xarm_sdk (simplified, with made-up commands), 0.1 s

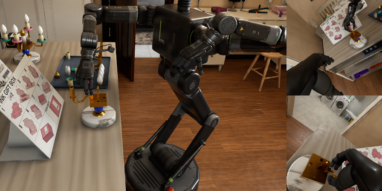R 507 22 1012, 2 -2 -100, 54 84 0, 22, tips 15 28 124, 24 65 125, 7 65 125, -10 41 66, -21 39 59. L 236 342 1184, 0 0 -100, -94 34 -1, 96, tips 15 12 123, 21 -106 124, 4 -106 125, -13 -107 122, -28 -104 102. Base. Camera 906 1029 1652, -48 -70 -52, -84 54 5
right.set_servo_cartesian([506.8, 21.6, 1012.3, -179.8, 1.4, 147.7])
right.set_gripper_position(196)
right.move_thumb(15.0, 28.1, 123.9)
right.move_index(24.0, 65.4, 125.4)
right.move_middle(6.6, 65.0, 125.0)
right.move_ring(-9.9, 40.6, 66.2)
right.move_little(-21.1, 38.9, 59.1)
left.set_servo_cartesian([236.4, 341.8, 1183.7, -179.7, 0.0, -109.6])
left.set_gripper_position(850)
left.move_thumb(15.0, 12.0, 123.1)
left.move_index(21.1, -105.6, 124.2)
left.move_middle(4.0, -106.2, 125.3)
left.move_ring(-12.6, -106.9, 121.5)
left.move_little(-28.2, -104.4, 102.2)
base.move(0.0, 0.0, 0.0)

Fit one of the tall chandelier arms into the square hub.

right.set_servo_cartesian([506.7, -7.9, 1025.0, -179.7, 1.2, 138.8])
right.set_gripper_position(197)
right.move_thumb(14.9, 28.2, 123.9)
right.move_index(23.7, 66.2, 125.2)
right.move_middle(6.5, 64.8, 124.9)
right.move_ring(-9.9, 40.6, 65.9)
right.move_little(-20.7, 39.1, 58.9)
left.set_servo_cartesian([236.4, 341.5, 1183.8, -179.7, 0.0, -109.6])
base.move(0.0, -0.1, 0.0)
